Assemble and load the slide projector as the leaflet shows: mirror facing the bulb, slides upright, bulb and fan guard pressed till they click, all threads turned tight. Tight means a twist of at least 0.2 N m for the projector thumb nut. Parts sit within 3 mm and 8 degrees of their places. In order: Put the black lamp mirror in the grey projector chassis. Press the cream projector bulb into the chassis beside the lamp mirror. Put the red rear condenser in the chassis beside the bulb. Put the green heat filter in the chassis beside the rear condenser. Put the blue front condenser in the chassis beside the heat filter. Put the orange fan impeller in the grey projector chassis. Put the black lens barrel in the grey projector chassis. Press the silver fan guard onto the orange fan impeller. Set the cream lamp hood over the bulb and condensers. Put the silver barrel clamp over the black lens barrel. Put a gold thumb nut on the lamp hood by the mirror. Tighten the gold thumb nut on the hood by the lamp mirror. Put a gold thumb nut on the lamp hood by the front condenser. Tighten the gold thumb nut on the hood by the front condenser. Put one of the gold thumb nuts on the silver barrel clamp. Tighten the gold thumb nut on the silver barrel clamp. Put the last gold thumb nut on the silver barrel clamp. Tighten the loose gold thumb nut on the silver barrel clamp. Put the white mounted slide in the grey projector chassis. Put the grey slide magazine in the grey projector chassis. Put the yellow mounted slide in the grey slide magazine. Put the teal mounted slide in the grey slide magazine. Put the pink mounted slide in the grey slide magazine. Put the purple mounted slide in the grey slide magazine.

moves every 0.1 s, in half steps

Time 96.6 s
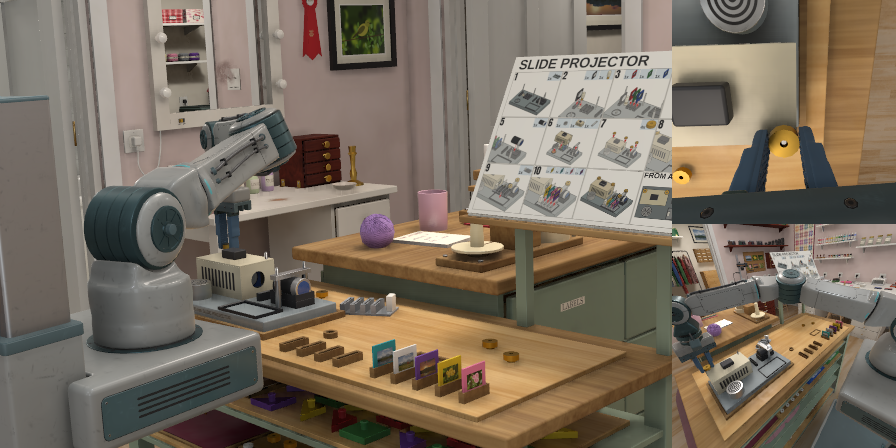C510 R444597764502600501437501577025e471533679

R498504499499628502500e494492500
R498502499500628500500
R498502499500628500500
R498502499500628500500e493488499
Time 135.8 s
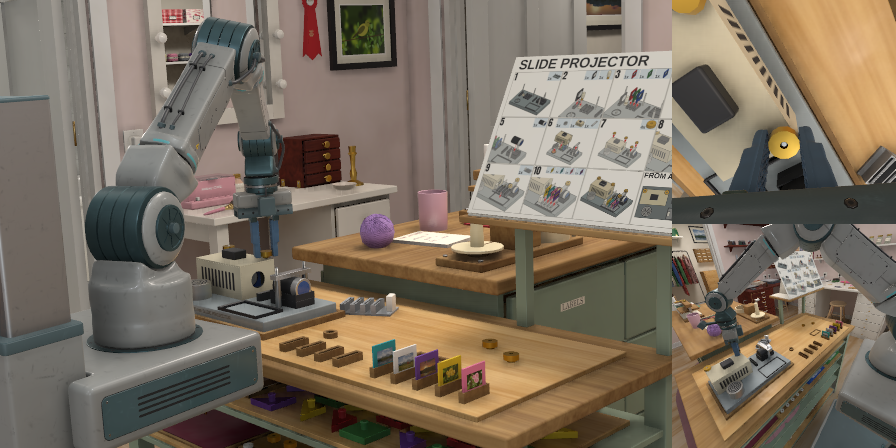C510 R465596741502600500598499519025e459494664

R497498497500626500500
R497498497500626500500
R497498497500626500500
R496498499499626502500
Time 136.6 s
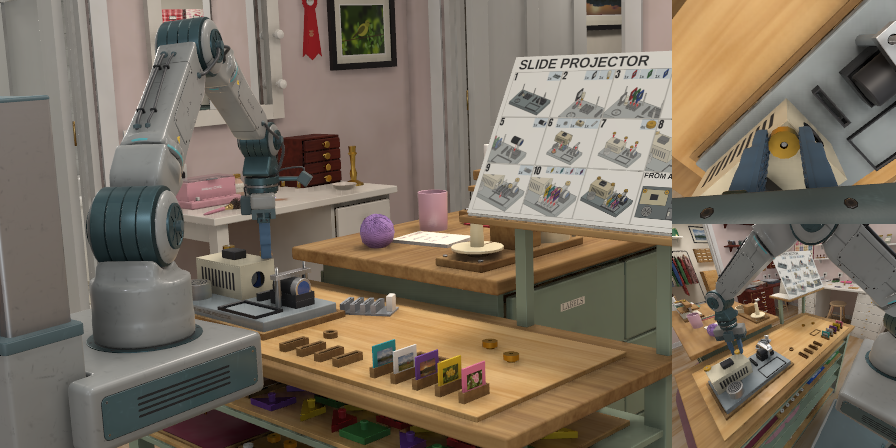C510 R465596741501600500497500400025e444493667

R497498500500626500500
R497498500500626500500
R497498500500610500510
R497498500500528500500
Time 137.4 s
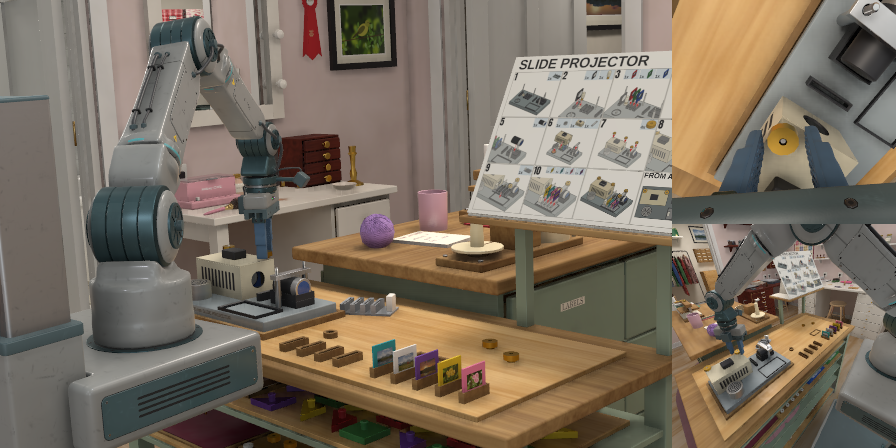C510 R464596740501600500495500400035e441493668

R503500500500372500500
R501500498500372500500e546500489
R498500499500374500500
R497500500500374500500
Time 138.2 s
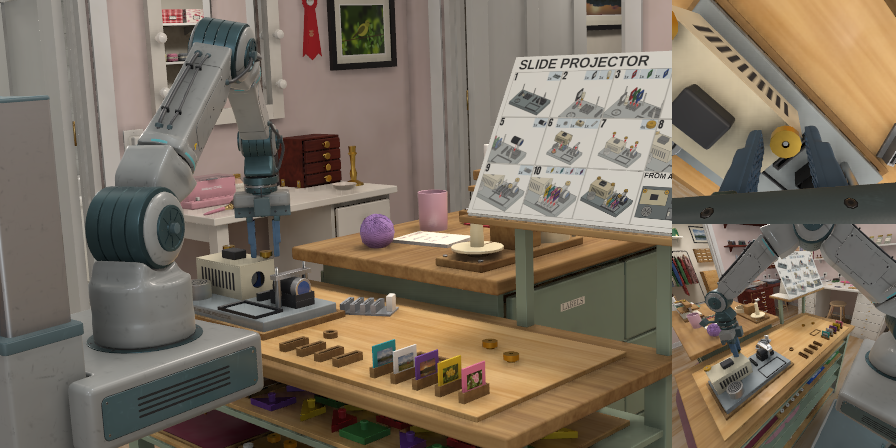C510 R465596740501600500598499517035e458494664

R501500498500372500500
R500500500500374500500
R498500499500374500500
R498500499500374500500
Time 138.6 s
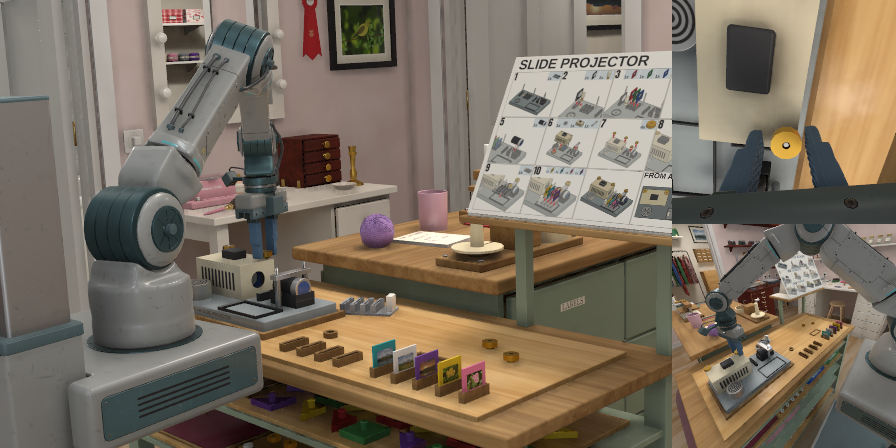C510 R465596740502600500548499588035e465496663

R503500500500374500500
R503502500500374500500
R500500500500374500500
R500500500500374500500
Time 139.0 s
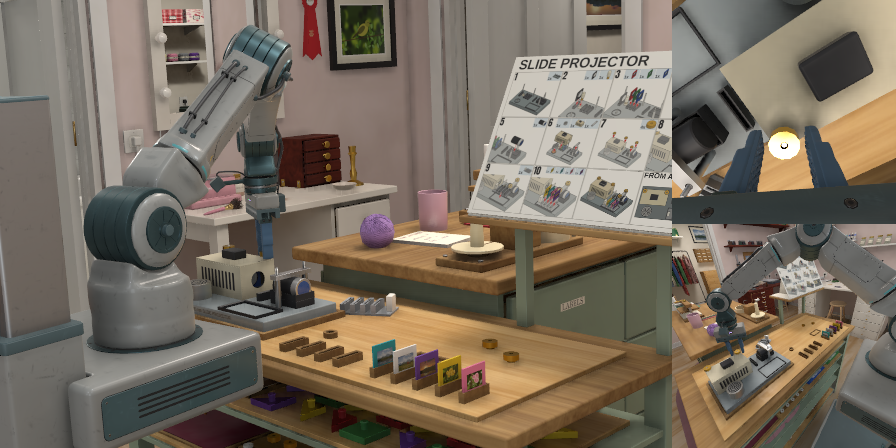C510 R465596740502600500461501592035e472499661

R500500500499374502500
R500500500499374502500
R500502500500382500500
R500500500502422501500
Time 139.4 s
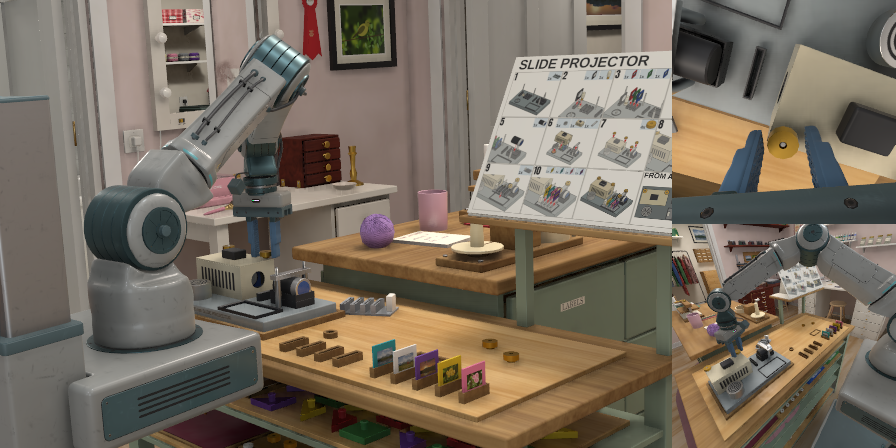C510 R465597740502600500405502532035e479504660

hold
hold
R500500500500500500500
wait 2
R498502499500550500465
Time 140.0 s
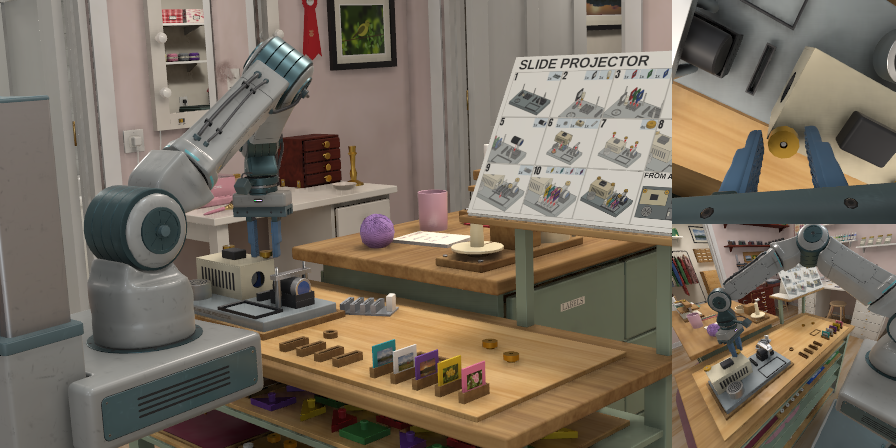C510 R465597740502600500404501527035e480505660

R498502499500600500500
R498500499500626500500e472480505
R498498499500628500500
R498498499500626500500
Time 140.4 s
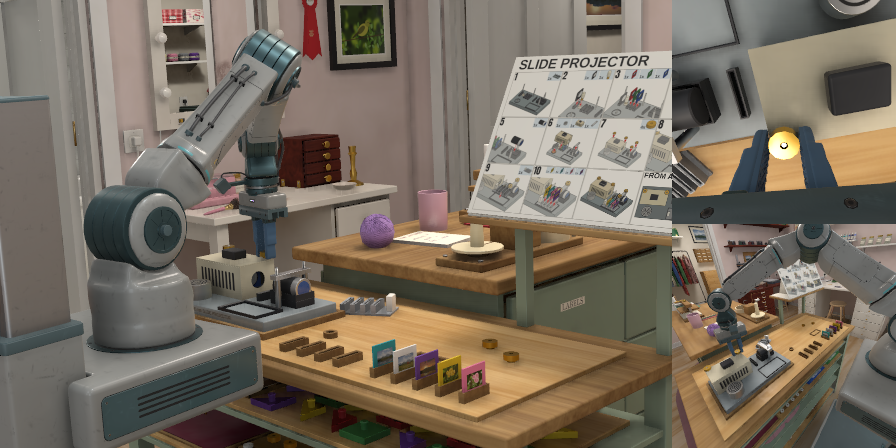C510 R465597740501600500450501587025e475501661

R498498499498626499500
R498498499498626499500
R498498499500628500500
R498498499500628500500
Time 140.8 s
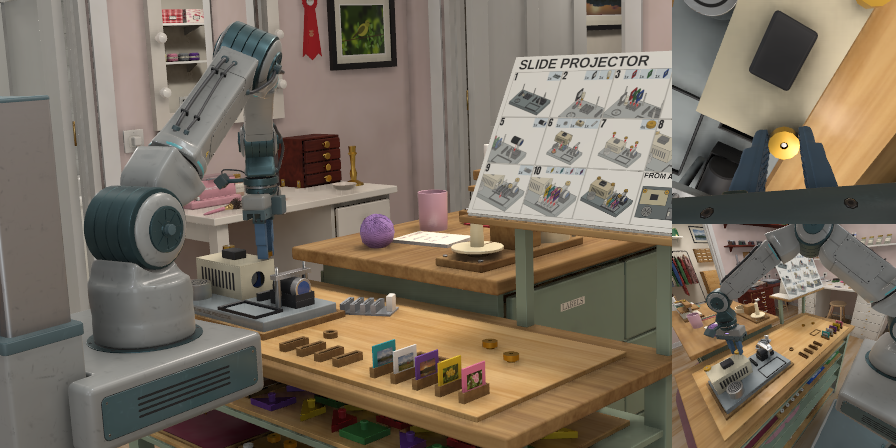C510 R465597741502600500537499593025e467497662

R498498499500626500500
R498498499500626500500
R498498499500626500500
R498498499500628500500
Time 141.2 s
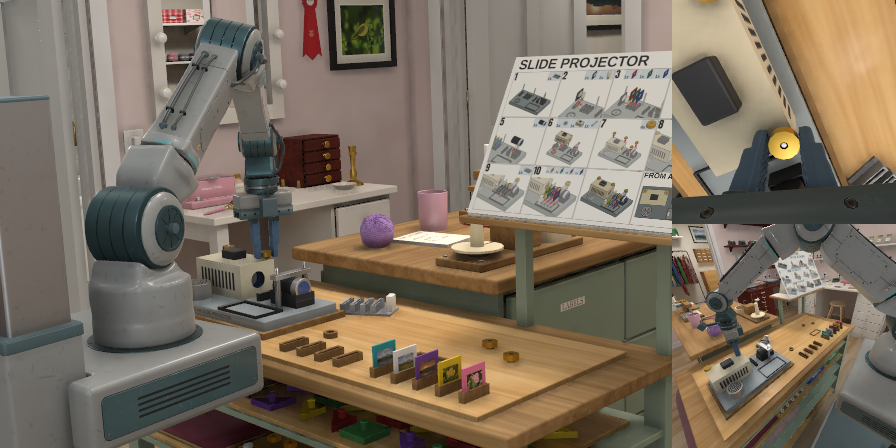C510 R465597741501600500595499530025e459494664

R498498499499628502500
R498498499499626502500
R497498500500626500500
R497498500500626500500
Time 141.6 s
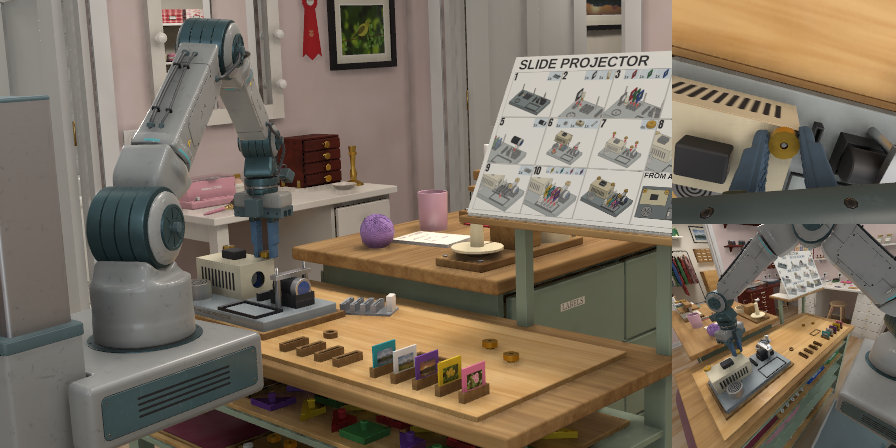C510 R465596741501600500583499444025e451493665

R497498500500626500500
R497498500500626500500
R497498500500628500500e468500507
R497498500500628500500
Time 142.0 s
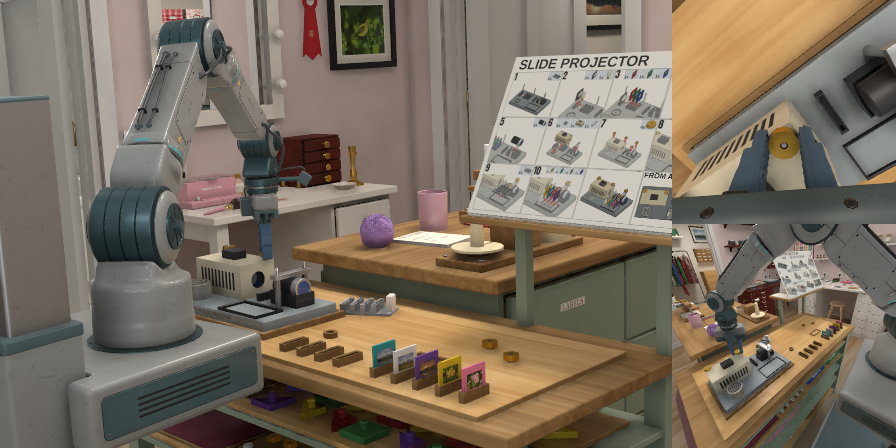C510 R465596741501600500508500400025e444493667

R497498500500626500500
R497498500500626500500
R497496500500610500510
R497496500500528500500
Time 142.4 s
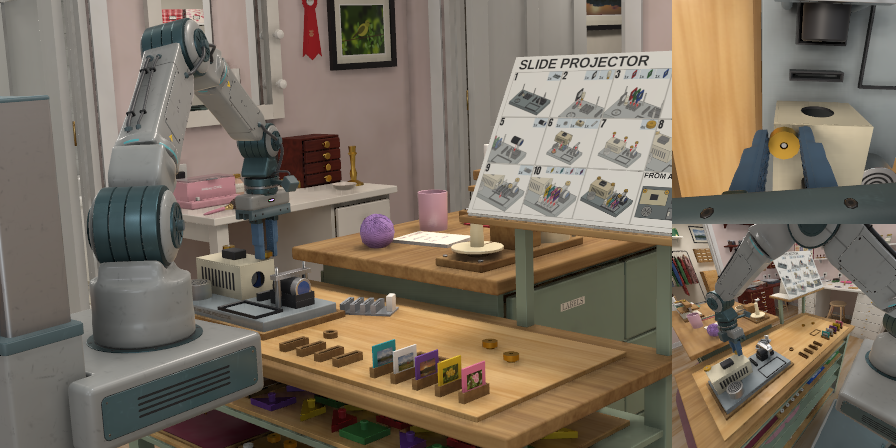C510 R465596741501600500430501429035e437494669

R498498499500436500500
R504500498500384500500
R503500500500372500500
R500500500500372500500
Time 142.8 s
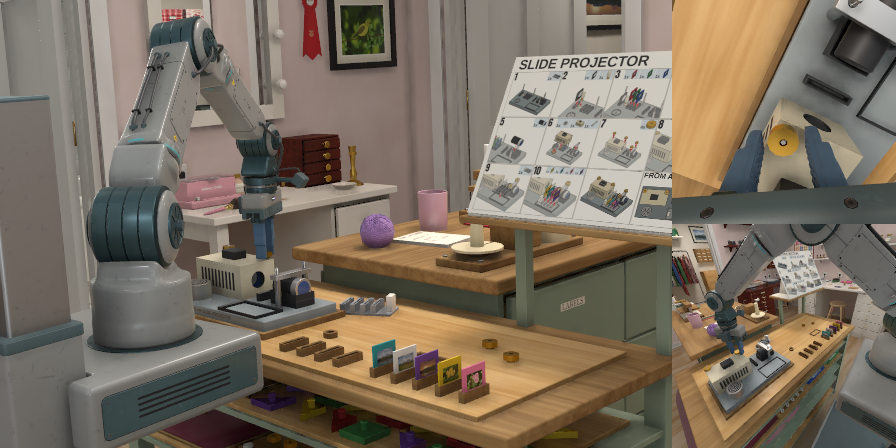C510 R464596741501600500484501401035e442493667

R500502500500374500500
R501500498500374500500
R500500500499374502500
R500500500499372502500
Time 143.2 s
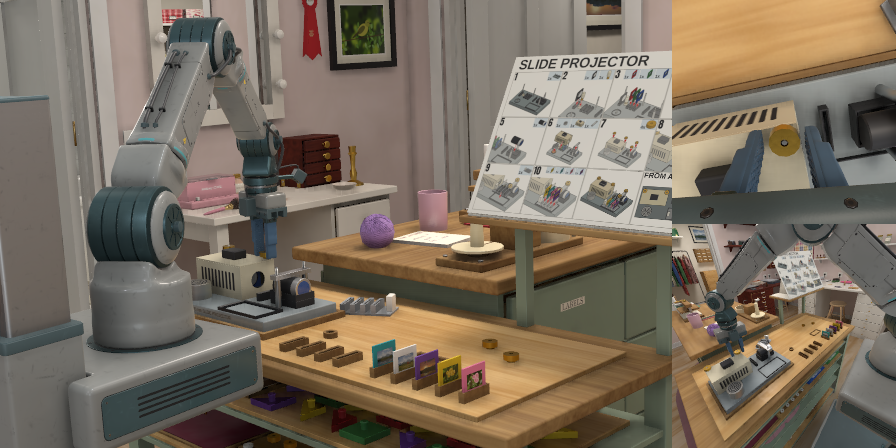C510 R465596741501600500567499426035e450493666

R500502500500372500500
R498500499500374500500
R498498499500374500500
R501500498500374500500
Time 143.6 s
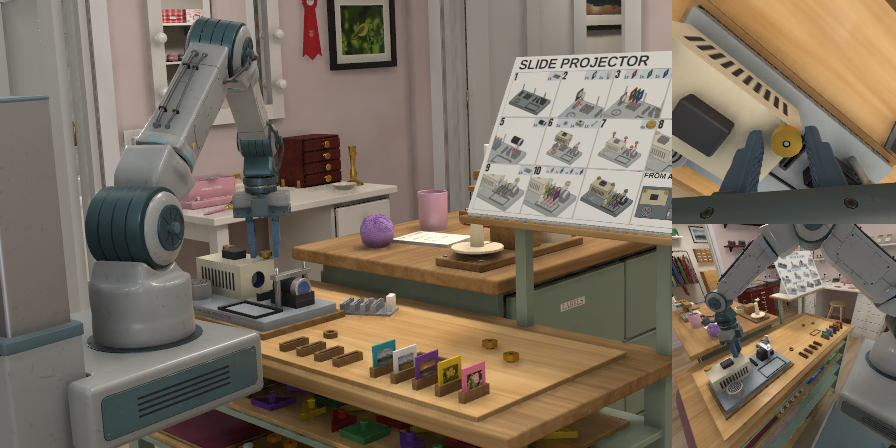C510 R464596740501600500600499506035e457494664

R501500498500374500500
R500500500500374500500
R500500500500374500500
R501502498500374500500
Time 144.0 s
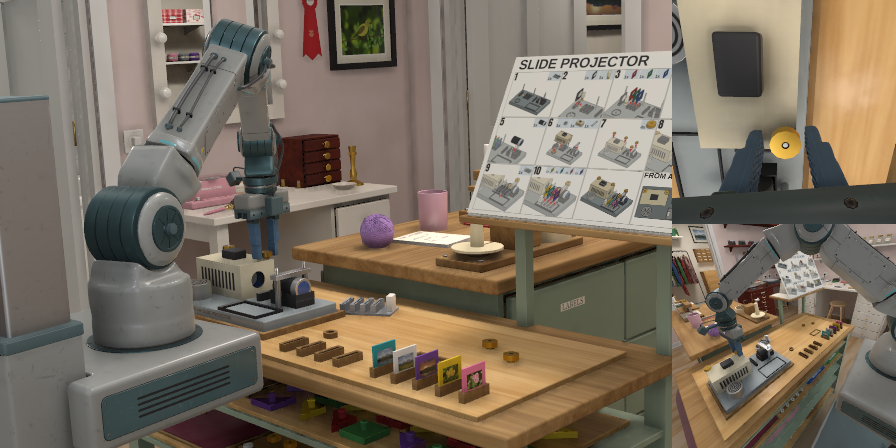C510 R465596740502600500557499582035e465496663

R501500498500374500500
R500500500500374500500
R500500500500374500500
R500502500500372500500
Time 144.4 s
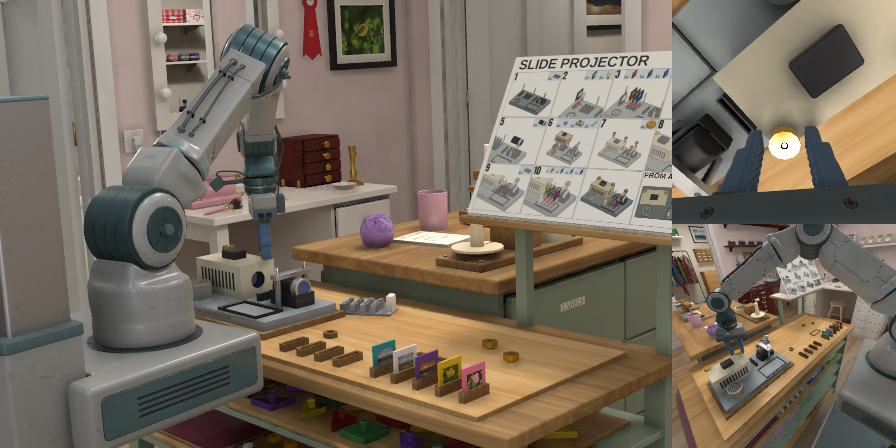C510 R465597740502600500472501596035e472499661

R500502500499372502500
R502500501499374502500
R503500500500382500500
R500500500502424501500
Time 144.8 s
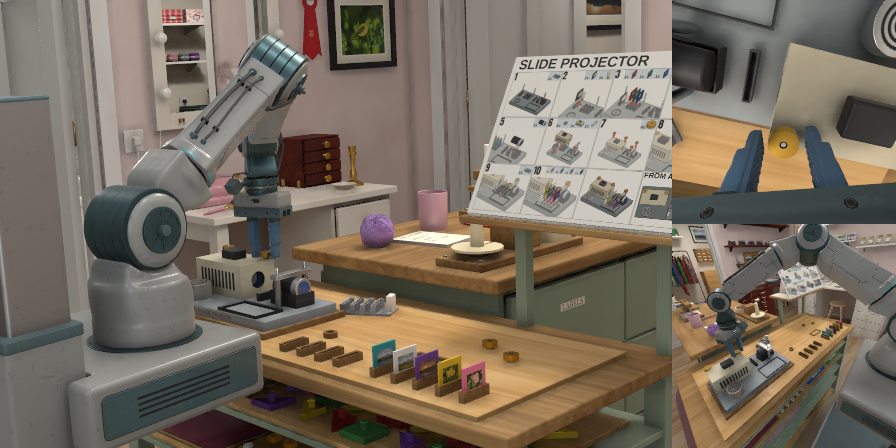C510 R465597740502600500408502540035e479504660

R498500499502468501500
hold
hold
R500500500498552499465e492496504
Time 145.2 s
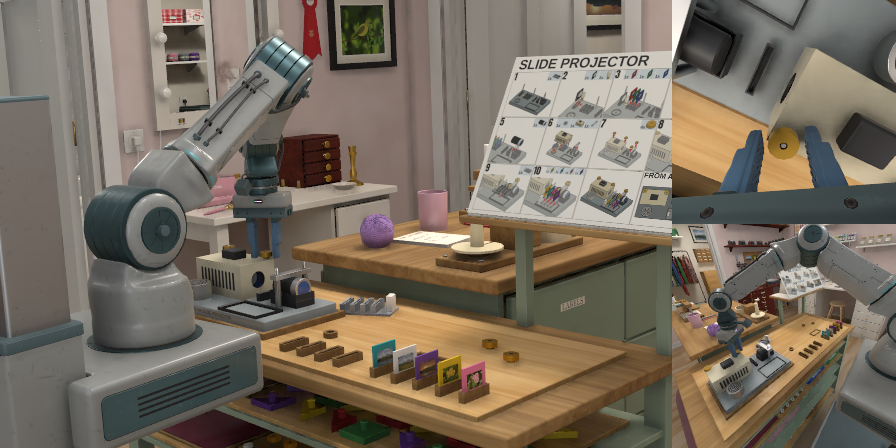C510 R465597740501600500404501526035e480505660

R500500500498602499500
R500498500500626500500
R500498500500626500500
R500498500500626500500
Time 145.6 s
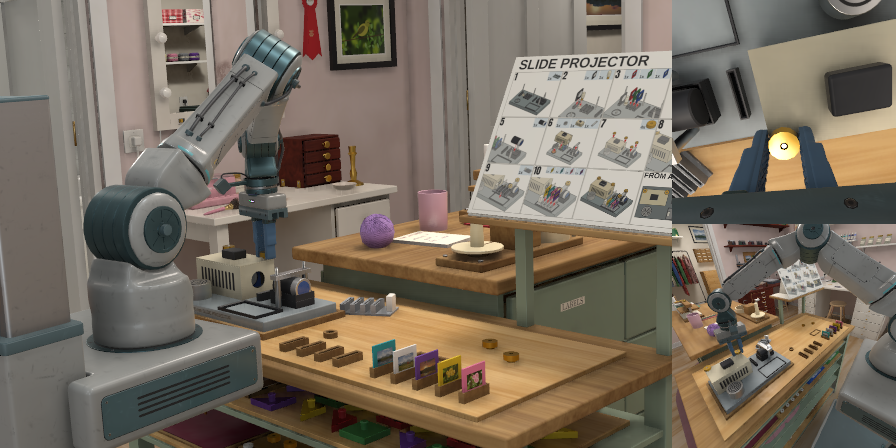C510 R465597740501600500450501587025e475501661

R500498500500626500500
R500498500500626500500
R498498499498628499500
R498498499498628499500
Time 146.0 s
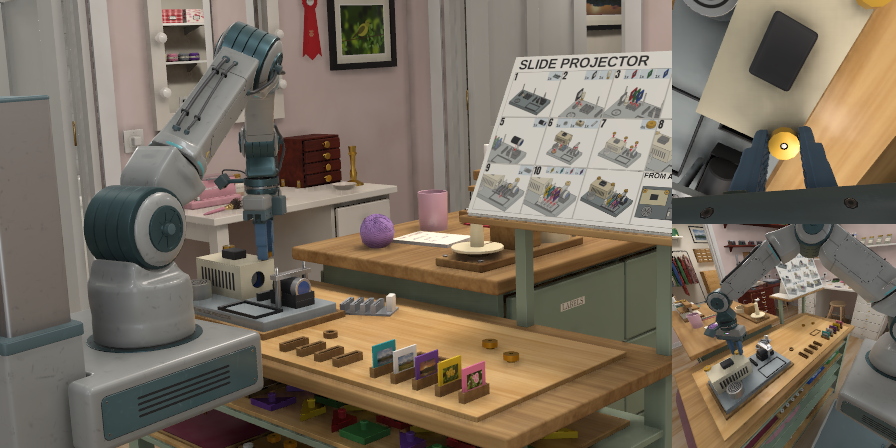C510 R465597741501600500537500593025e467497662

R498498499498626499500
R498498499500626500500
R498498499500626500500
R498498499500626500500
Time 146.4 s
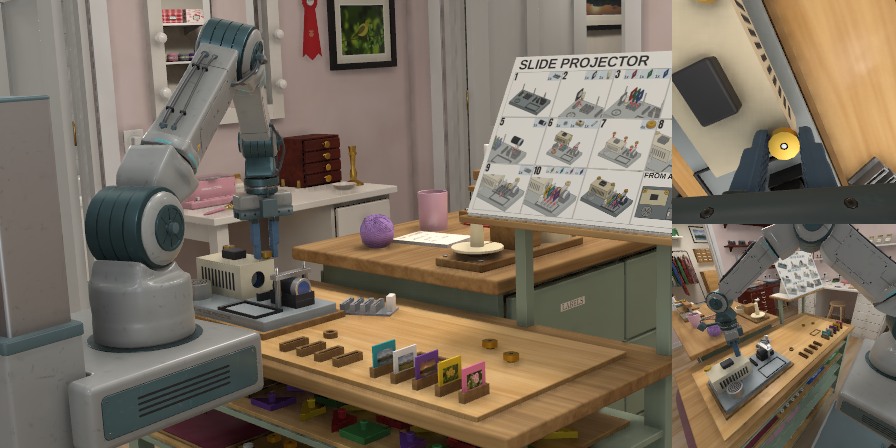C510 R465597741501600500595499530025e459494664

R498496499500626500500
R498496499500628500500
R498496499500628500500
R498496499500626500500e468498507
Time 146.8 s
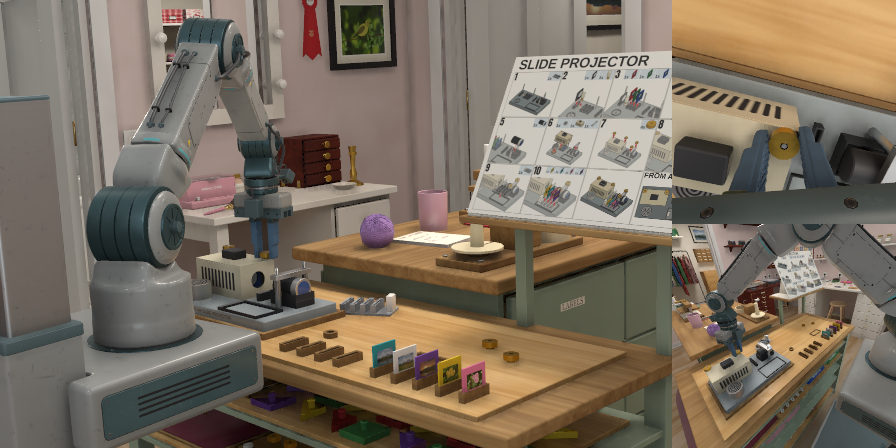C510 R465597741501600500583499444025e451493666

R497496500500626500500
R497496500500626500500
R497496500500626500500
R497496500500626500500
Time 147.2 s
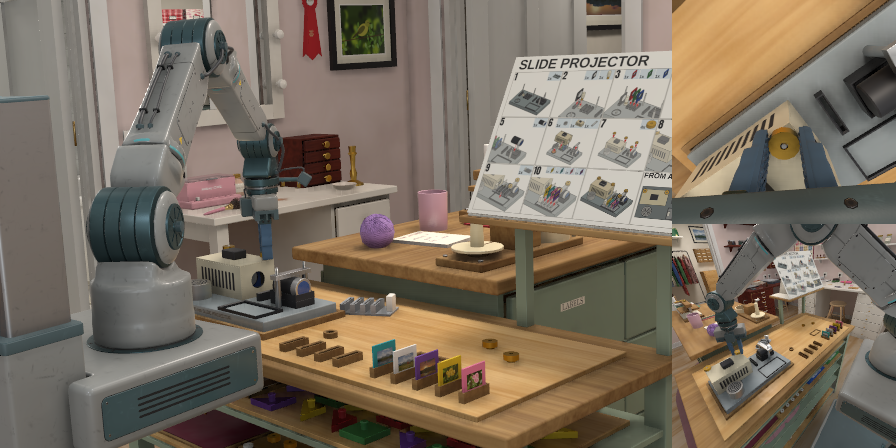C510 R465597741502600500508500400025e444493667

R497496500500626500500
R497496500500626500500
R497496500500610500510
R497496500500528500500
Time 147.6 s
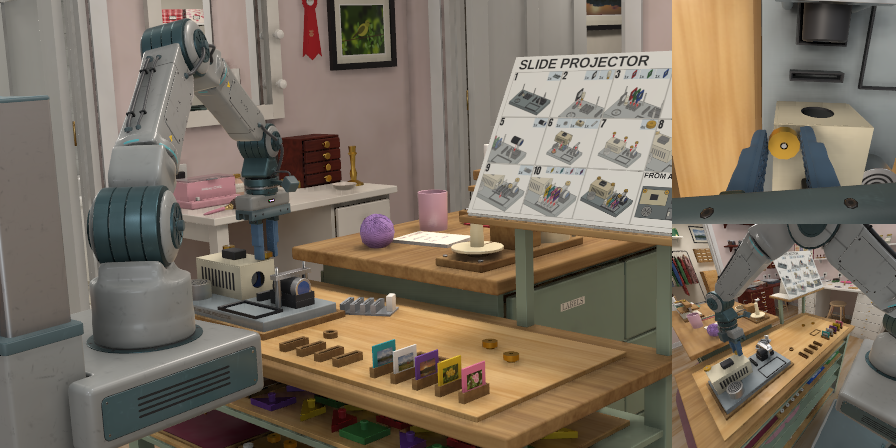C510 R465596741501600500430501429035e437494669

R500500500500436500500
R503502500500384500500
R500500500500374500500
R500500500500374500500
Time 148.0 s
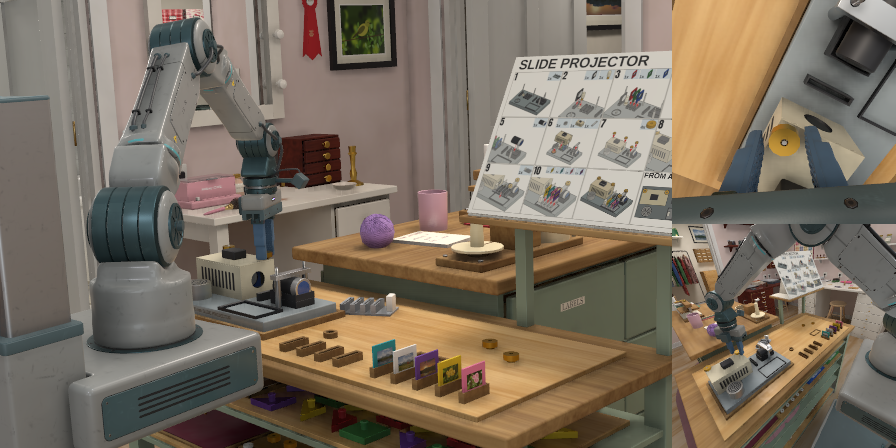C510 R464596741502600500484500401035e442493668

R501500498500374500500
R501500498500372500500
R498500499499372502500
R500500500499374502500
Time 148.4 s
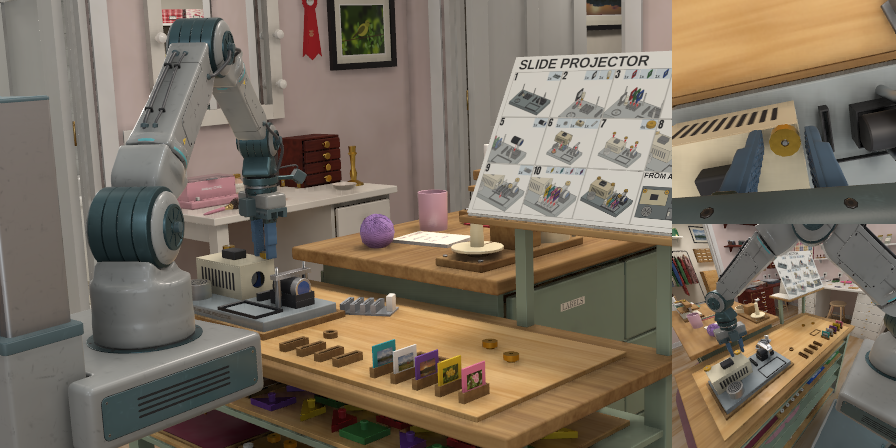C510 R464596741501600500567499426035e450493666

R500500500500374500500
R500500500500374500500
R498500499500374500500
R501500498500374500500
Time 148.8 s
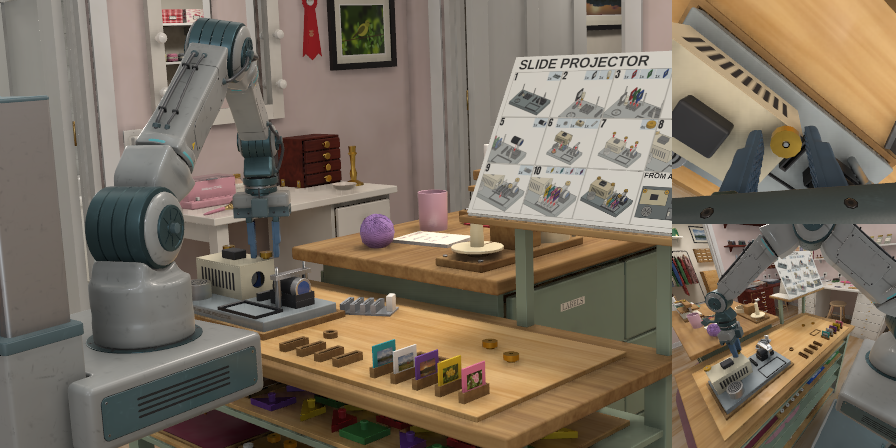C510 R465597741501600500600499506035e457494664

R501500498500372500500
R501500498500372500500
R500502500500374500500
R500500500500374500500
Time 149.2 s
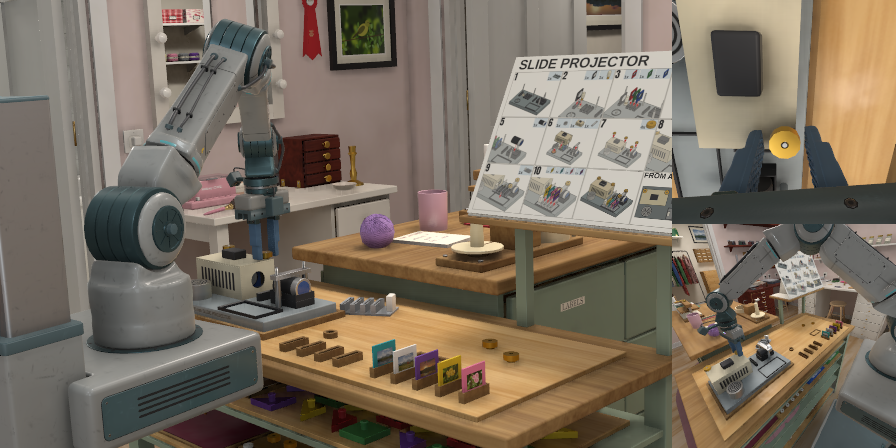C510 R465597740502600500557499582035e465496663

R500500500500374500500
R501500498500374500500
R501500498500374500500
R500500500500374500500e542524494
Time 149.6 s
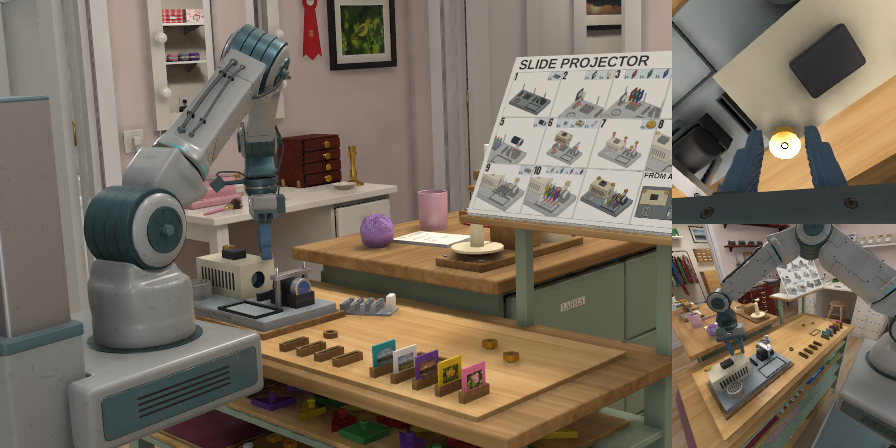C510 R465597740502600500472501596035e472499661

R500502500499374502500
R502502501499374502500
R500500500500382500500
R500500500500422500500
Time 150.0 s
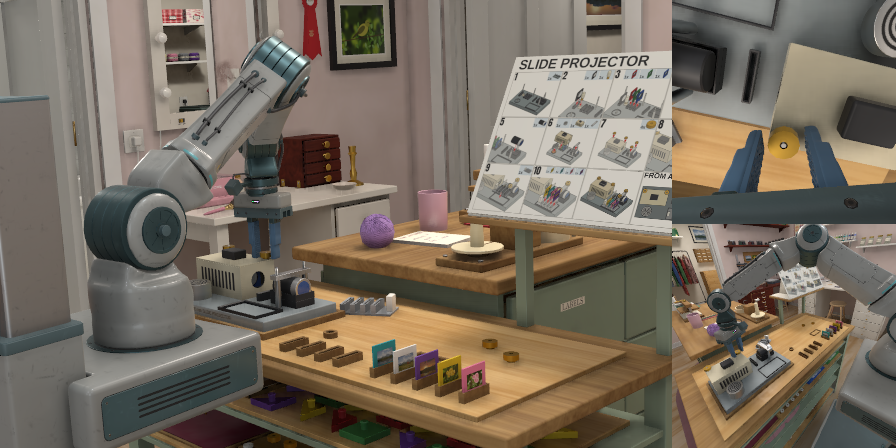C510 R465597740502600499408502540035e480505661

hold
R500500500
R500498500502500501500
hold
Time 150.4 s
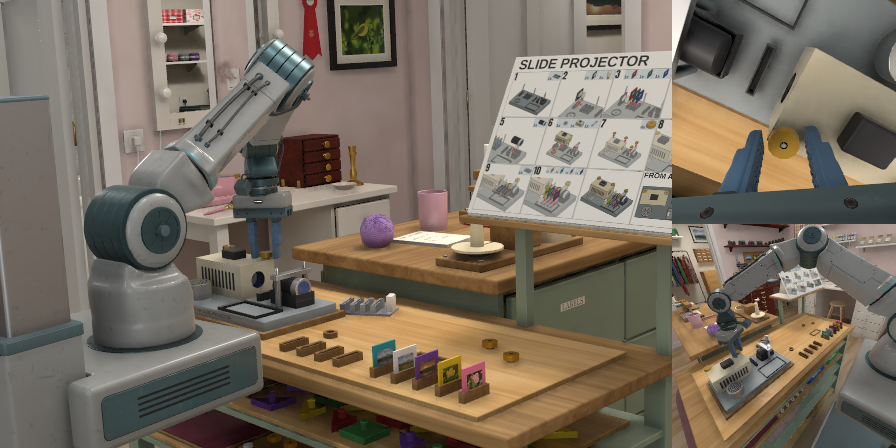C510 R465597740502600500404502527035e481506660

R500500500
R498500499500510500465
R498500499500550500500
R498500499498594499500
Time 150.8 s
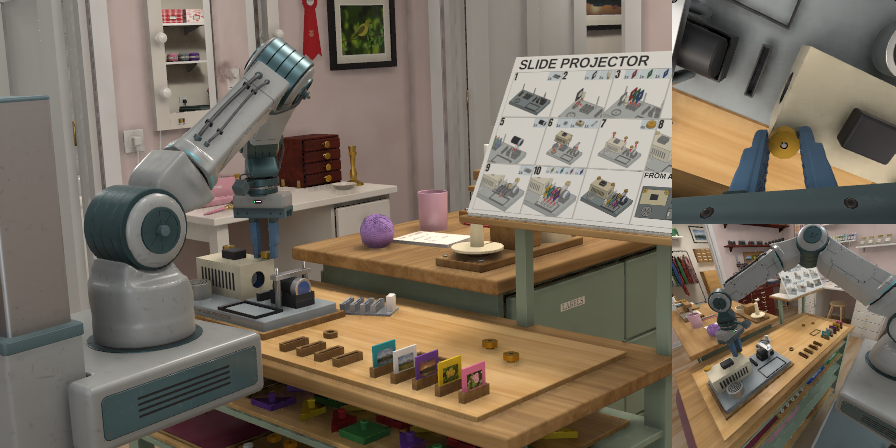C510 R465597740501600500408501539025e480505660

R498500499498620499500
R498500499500626500500
R498500499500626500500
R498500499500624500500
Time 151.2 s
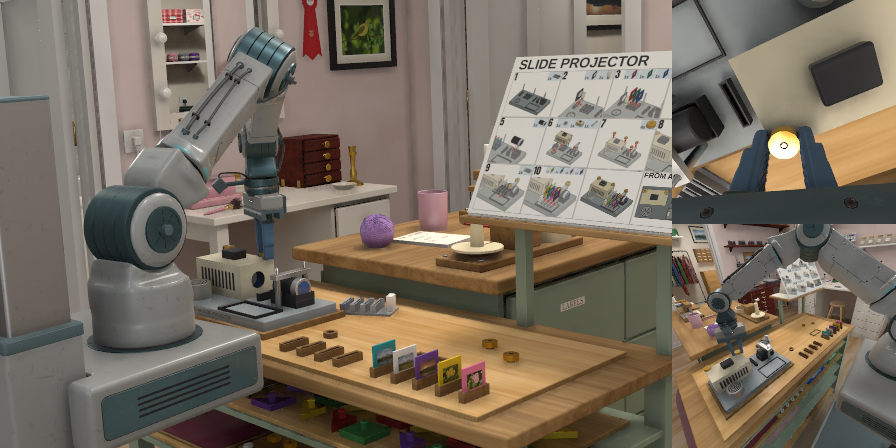C510 R465597740501600500470501595025e473500661

R498498499500624500500
R498498499498626499500e469486505
R498498499498626499500
R498498499500626500500
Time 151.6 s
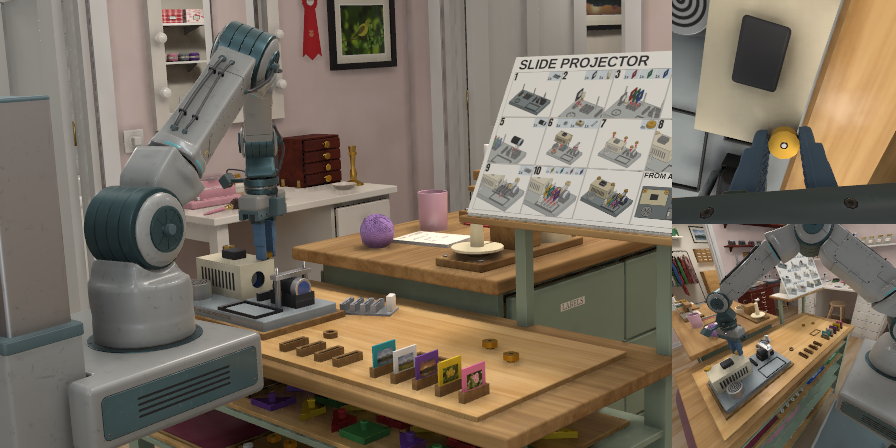C510 R465597741502600500555499584025e466497663

R498498499500624500500
R498498499500624500500
R498498499500626500500
R497498500500626500500
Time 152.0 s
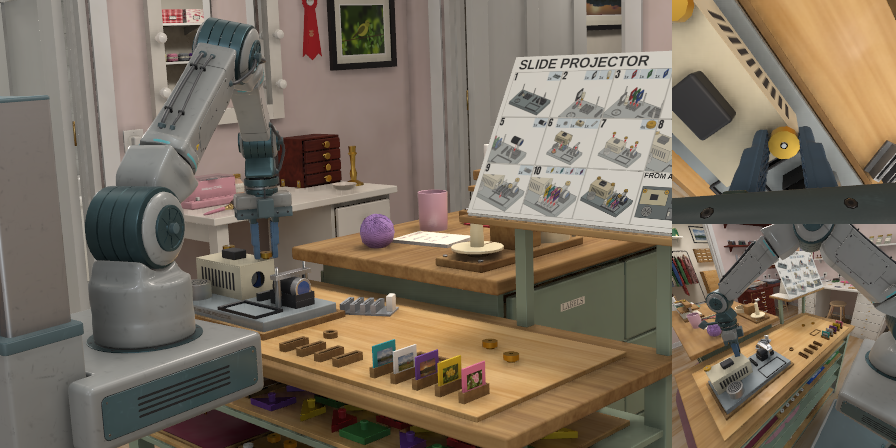C510 R465597741501600500599499511025e458494664

R497498500500624500500
R497498500500624500500
R497498500500626500500
R497498500500626500500
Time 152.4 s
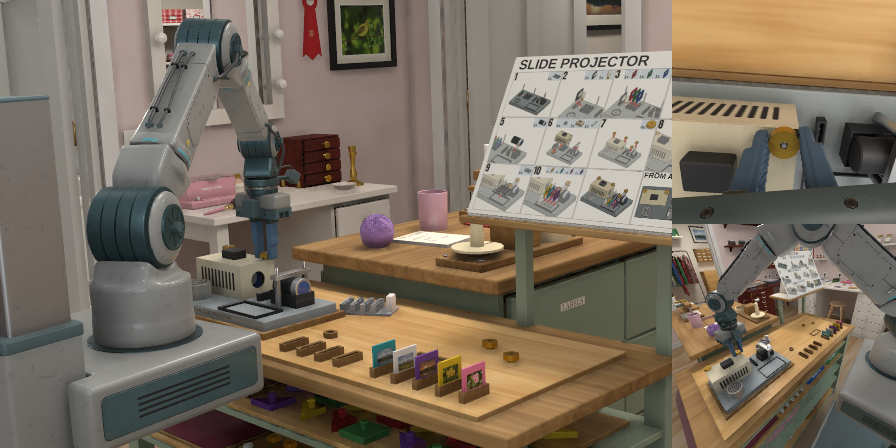C510 R465597741502600500571499430025e450493666

R497498500500624500500
R497498500500624500500
R497498500500626500500
R497498500500626500500
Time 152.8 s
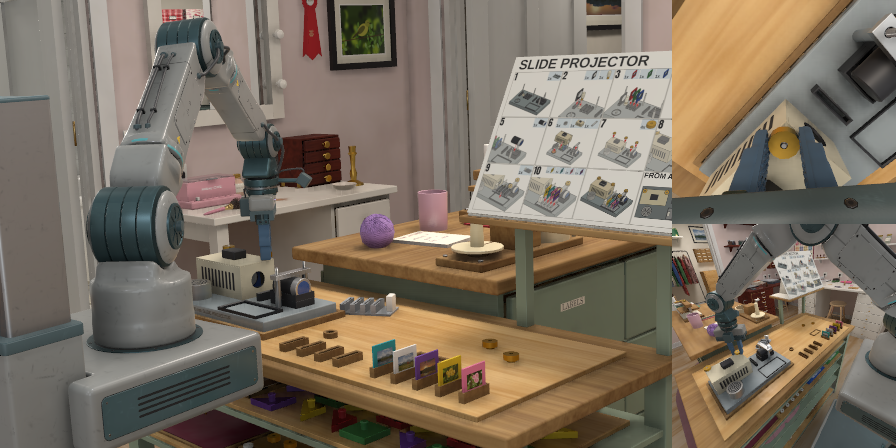C510 R465597741501600500491500400025e443493668

R497498500500624500500
R497498500500624500500
R497498500500626500500
R498498499500622500500
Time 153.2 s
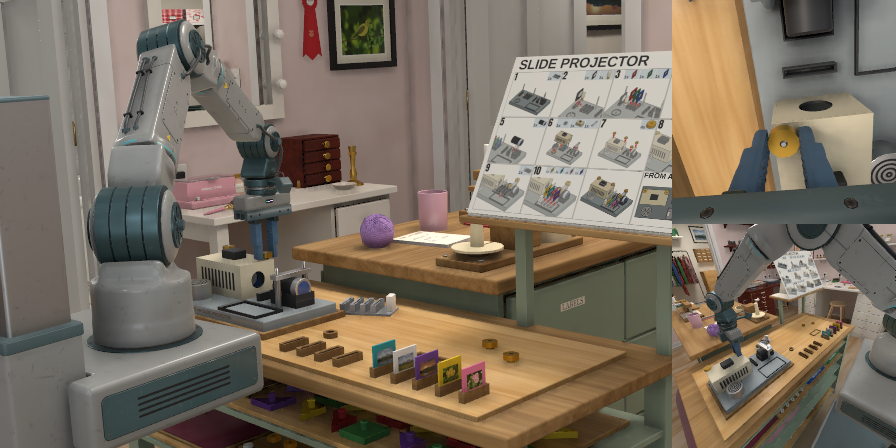C510 R464597741501600500418501443025e435495670

R498500499500474500500
R498500499
hold
hold
